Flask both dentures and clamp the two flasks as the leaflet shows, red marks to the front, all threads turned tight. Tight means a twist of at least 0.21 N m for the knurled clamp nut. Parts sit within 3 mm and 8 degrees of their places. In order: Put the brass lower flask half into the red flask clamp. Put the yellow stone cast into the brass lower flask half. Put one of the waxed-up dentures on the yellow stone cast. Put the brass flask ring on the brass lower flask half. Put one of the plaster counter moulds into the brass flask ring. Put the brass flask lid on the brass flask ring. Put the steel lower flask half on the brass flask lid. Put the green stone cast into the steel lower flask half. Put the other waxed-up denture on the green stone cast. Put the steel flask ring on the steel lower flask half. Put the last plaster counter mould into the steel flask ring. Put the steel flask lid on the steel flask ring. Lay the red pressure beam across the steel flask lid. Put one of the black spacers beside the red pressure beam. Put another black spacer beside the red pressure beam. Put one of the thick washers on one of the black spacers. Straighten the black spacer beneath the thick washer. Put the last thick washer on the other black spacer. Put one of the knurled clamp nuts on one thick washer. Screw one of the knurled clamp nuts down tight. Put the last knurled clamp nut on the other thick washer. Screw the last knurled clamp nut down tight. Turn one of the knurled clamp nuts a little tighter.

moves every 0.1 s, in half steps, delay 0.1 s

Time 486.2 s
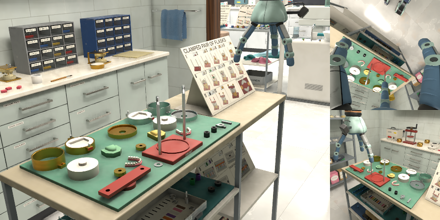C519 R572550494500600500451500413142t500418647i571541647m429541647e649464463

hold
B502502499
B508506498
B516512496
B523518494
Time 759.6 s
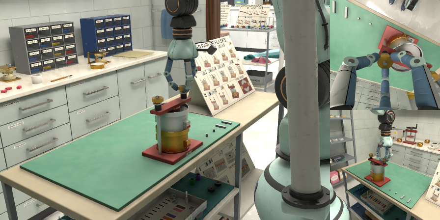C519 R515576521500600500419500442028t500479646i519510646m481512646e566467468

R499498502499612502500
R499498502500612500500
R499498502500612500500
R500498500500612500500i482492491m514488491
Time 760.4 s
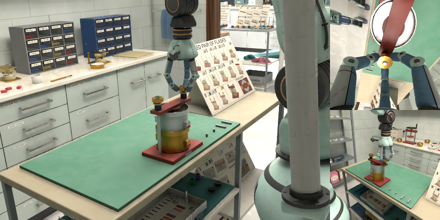C519 R515576521500600500450500587027t500478646i519510646m481511646e566467468

R502498501500612500500
R502498501500612500500
R502498501500612500500
R502498501500612500500
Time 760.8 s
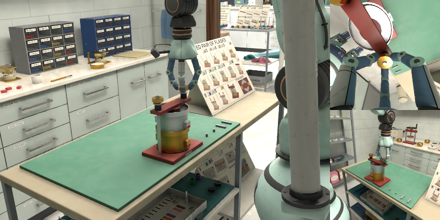C519 R515576521500600500531500595027t500478646i519510646m481511646e566467468

R502498501500612500500
R500498500500612500500
R500498500500612500500
R500498500500612500500
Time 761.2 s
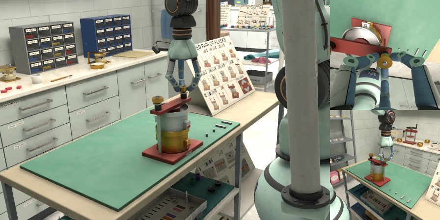C519 R515577521500600500591500540028t500478646i518510646m481511646e566467468

R500498500500612500500
R500498500500612500500
R500498500500604500500
R500498500500566500500
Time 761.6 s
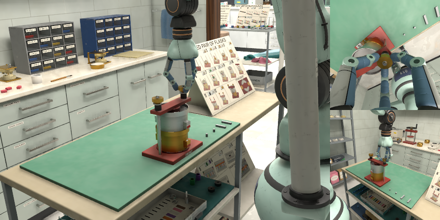C519 R515577521500600500592500460028t500478646i518511646m480511646e566467468

R500498500500524500500
hold
hold
hold
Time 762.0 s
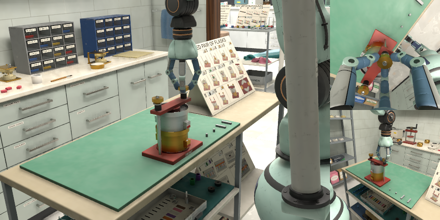C519 R515577521500600500582500443028t500478646i518511646m480511646e566467468

Rm515487492
hold
R500496500
hold
Ri485491492m517488491
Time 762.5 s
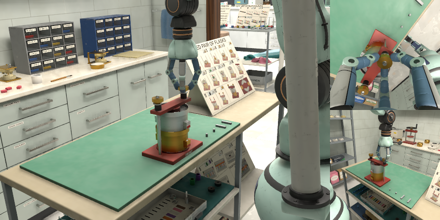C519 R515577521500600500582500443028t500478646i518511646m480510646e566467468

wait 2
R498498499500498500500t500507497i492495496m509494496
R498498499500488500500t500501500i499500500m500500501
R498498499502452501500t500498500i502501500m498501500
R500498500502412501500t500496500i503502500m496502500
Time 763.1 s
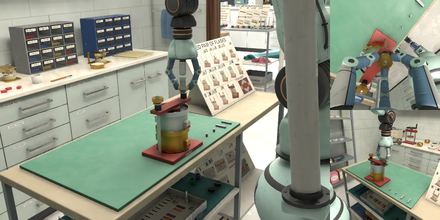C519 R515576521500600500590500457031t500477646i519513646m478511647e566467468

R500500500501392498500t500493500i506502500m495503499
R500500500501388498500t500493500i507503500m495504500
R500500500500386500500i505502500m497503500
R500500500500388500500t500498500
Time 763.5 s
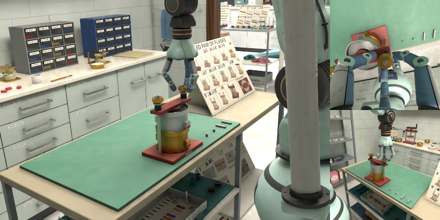C519 R514576521500600500593500537045t500470646i526515646m473514646e566467468

R500500500500388500500m500501500
R500500500500388500500
R502500501500388500500
R500500500500388500500
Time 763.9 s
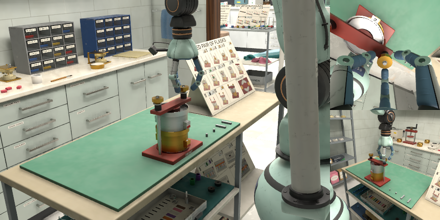C519 R515576521500600500535500594046t500469646i526515646m473515647e566467468

R500500500500388500500
R500500500501388498500
R500500500501388498500
R500500500500390500500
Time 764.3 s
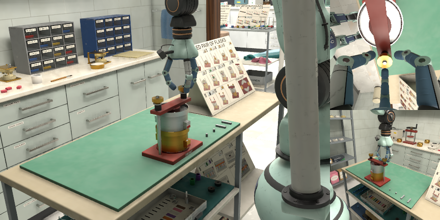C519 R515576521500600500454500589046t500469646i526515646m473515647e566467468

R500500500500388500500
R500500500500388500500
R500500500500388500500
R500500500500388500500
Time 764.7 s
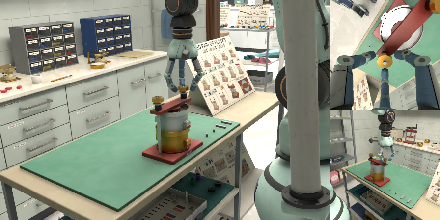C519 R515576521500600500403500525046t500469646i526515646m473515647e566467468

R500500500501388498500
R500500500501388498500
R500500500500386500500
R500500500500388500500
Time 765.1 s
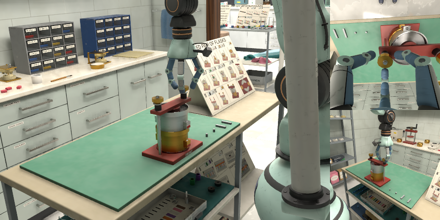C519 R515576521500600500417500445046t500469646i526515646m473515647e566467468

R500500500500388500500
R500500500500390500500
R500500500502388501500
R500500500502388501500
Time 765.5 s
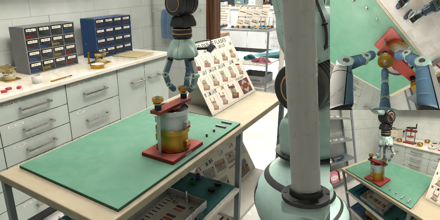C519 R515576521500600500486500401046t500469646i526515646m473515647e566467468

R500500500500388500500
R500500500500396500500
R500500500500436500500
R500500500500476500500
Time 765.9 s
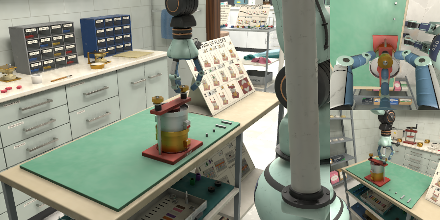C519 R515576521500600500552500414046t500469646i526515646m473515647e566467468

hold
hold
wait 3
R501502498
hold
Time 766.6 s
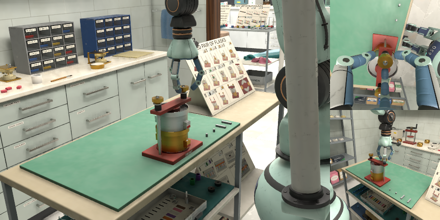C519 R515576521500600500553500415046t500469646i526515646m473515647e566467468

hold
hold
Rt500511500i491494500m510494500
R500500500500502500500
R500500500500504500500t500510500i491495500m509495500
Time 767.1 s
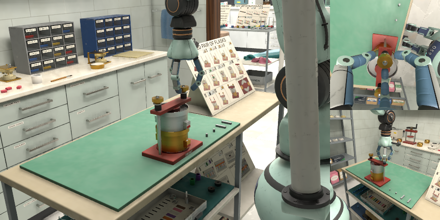C519 R515577521500600500553500415036t500474646i523513646m477513647e566467468

R500500500500514500500t500502499i496498498m505497498
R500500500500550500500t500508496i490494495m511494494
R500502500500590500500t500513493i483491490m517489489
R500500500500608500500t500514494i482491491m517489490
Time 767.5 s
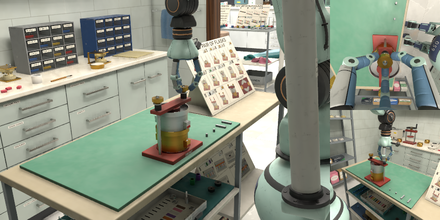C519 R515577521500600500529500404029t500478646i520510646m481512646e566467468

R500500500500612500500t500513494
R500500500500612500500i483492491
R500498500500612500500
R500498500500610500500m515489491
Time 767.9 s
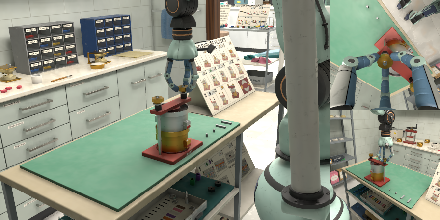C519 R515577521500600500448500414027t500478646i520510646m482511646e566467468

R500498500500610500500
R500500500499612502500
R500500500499612502500
R500498500498612499500
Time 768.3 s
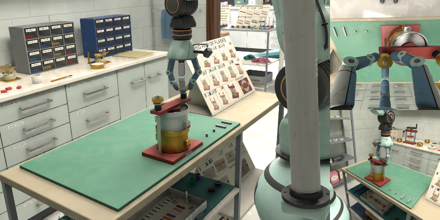C519 R515577521500600500402500480027t500478646i519510645m482511646e566467468

R500498500498612499500
R500498500500612500500
R500498500502612501500
R500500500499610502500
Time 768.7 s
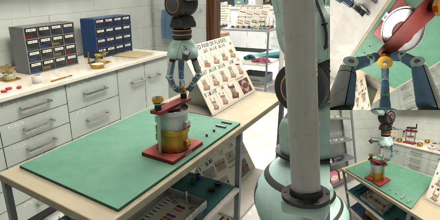C519 R515577521501600500419500559027t500478646i519510645m482511646e566467468

R500498500499612502500i483493492m515488491
R500498500500612500500
R500500500500612500500
R500498500500612500500
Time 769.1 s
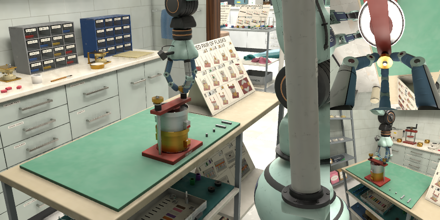C519 R515577521500600500490500600027t500478646i519510645m481510646e566467468

R500498500500610500500
R500500500500610500500
R500498500500612500500
R500498500502612501500
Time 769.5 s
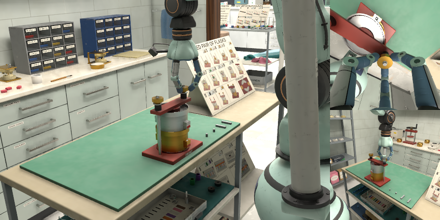C519 R515577521500600500567500574028t500478646i519511645m481510646e566467469

R500500500502610501500
R500498500500610500500
R500498500500612500500
R500500500500612500500
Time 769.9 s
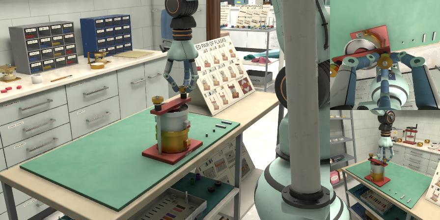C519 R515577521500600500600500501028t500478646i519511645m481510646e566467468

R500498500500604500500
R500498500500566500500
hold
R500498500500504500500
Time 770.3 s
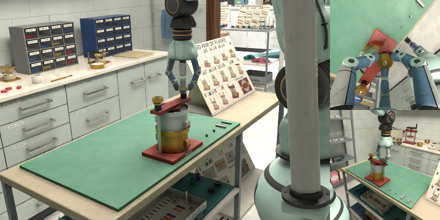C519 R515577521500600500583500444028t500478646i519511645m481510646e566467468

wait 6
Ri484491492
hold
hold
R500496500500498500500t500507497i492495496m508494496
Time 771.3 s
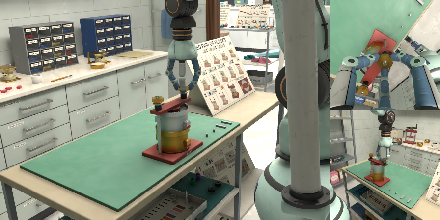C519 R515577521500600500582500443028t500478646i519511646m481510646e566467468

R499496502500488500500t500501500i499500500m501500500
R499498502500450500500t500498500i502501500m498501500
R500498500500412500500t500496500i504502500m497502500
R500498500500394500500t500493500i506502500m495503500
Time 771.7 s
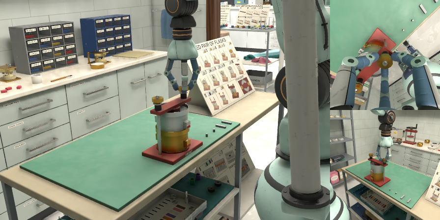C519 R515577521500600500597500475033t500476646i521512646m478512647e566467468

R500500500500388500500t500493500i506503500m495504499
R500500500500386500500t500496500m496503500
R500500500500388500500m498502500
R500500500500388500500
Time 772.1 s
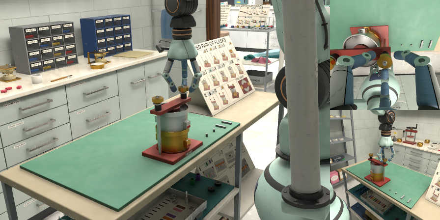C519 R515577521500600500583500556045t500470646i526515646m473515646e566467468

R500500500500388500500
R500500500500388500500
R500500500500388500500
R500500500500388500500
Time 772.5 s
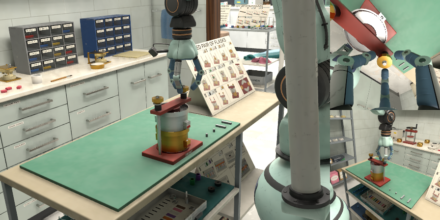C519 R515577521500600500514500599045t500470646i527515646m473515646e566467468

R500500500500388500500
R500500500500388500500
R500500500500388500500
R500500500500388500500
